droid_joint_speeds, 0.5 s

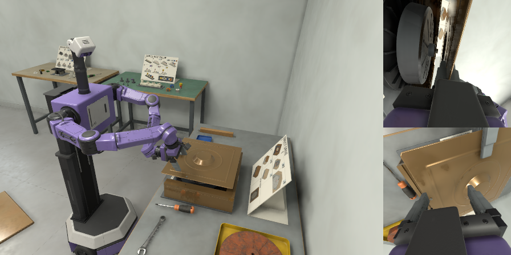R joints 91 29 93 62 -59 -86 -120, 687 -141 188, 24 30 -92, 1 95 31, 94. L joints 85 8 55 85 -44 101 7, 644 -3 128, 100 -2 8, -8 1 100, 10. Torso joints 745. Base. Camera 998 -1130 941, -23 85 -47, 96 27 3

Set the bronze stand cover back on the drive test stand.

[0.00, 0.00, 0.00, 0.00, 0.00, 0.00, 0.00, 0.00, -0.06, -0.07, -0.02, -0.11, 0.00, -0.02, 0.02, 1.00, 0.000, 0.000, 0.000, 0.000]
